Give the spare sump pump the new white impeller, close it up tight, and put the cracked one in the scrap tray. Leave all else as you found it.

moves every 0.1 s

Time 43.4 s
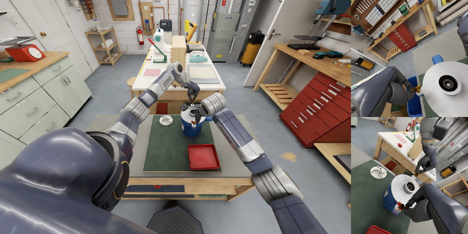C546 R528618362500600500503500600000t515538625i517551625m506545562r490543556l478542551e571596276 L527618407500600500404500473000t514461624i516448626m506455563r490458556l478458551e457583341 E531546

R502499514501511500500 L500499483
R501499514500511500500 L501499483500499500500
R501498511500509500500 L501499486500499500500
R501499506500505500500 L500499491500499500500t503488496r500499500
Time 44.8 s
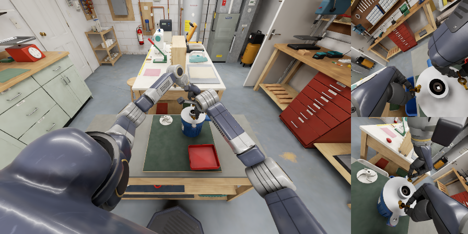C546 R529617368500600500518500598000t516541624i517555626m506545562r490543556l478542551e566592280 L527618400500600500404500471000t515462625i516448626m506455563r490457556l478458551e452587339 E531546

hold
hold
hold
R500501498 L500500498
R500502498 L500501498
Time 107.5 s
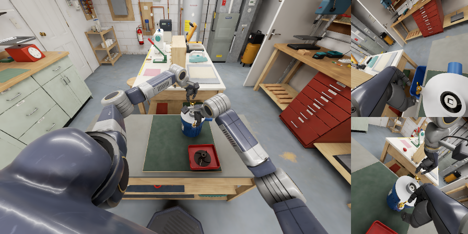C546 R528614355500600500492500600021t517523625i514573625m507544574r490541565l479539560e573598274 L522614406500600500428500430020t513478624i515429625m506456574r490460565l478460559e442574341 E531546

R518483465t497484500i500515500 L462483506t502516500i500484500
R521484460i501508500e522508483 L457483507
R522485459 L456485507
R521486460 L458486507
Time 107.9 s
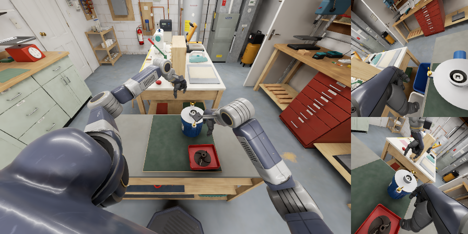C546 R537607339500600501492499600040t515509625i515584625m507544574r490541566l479539560e582602267 L504608410500600500428500430040t515491624i515416626m506456574r490460566l478460559e432573338 E531546

R516489468 L467489505e486495495
R511493478499499500500 L478492504
R506496488 L489496501
hold
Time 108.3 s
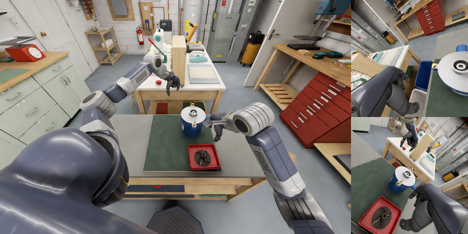C546 R541605331500600500491500600040t515509625i515584625m507544574r490541566l479539560e586604263 L496605411500600500428500430040t515491624i515416626m506456574r490460566l478460559e427571337 E531546

hold
hold
hold
hold
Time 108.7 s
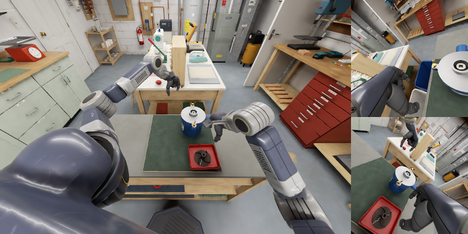C546 R541605331500600500491500600040t515509625i515584625m507544574r490541566l479539560e586604263 L496605411500600500428500430040t515491624i515416626m506456574r490460566l478460559e427571336 E531546

hold
hold
hold
hold
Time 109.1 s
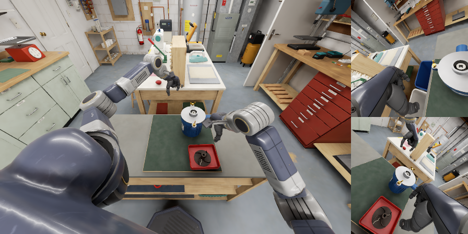C546 R541605331500600500491500600040t515509625i515584625m507544574r490541566l479539560e586604263 L496605411500600500428500430040t515491624i515416626m506456574r490460566l478460559e427571336 E531546

done
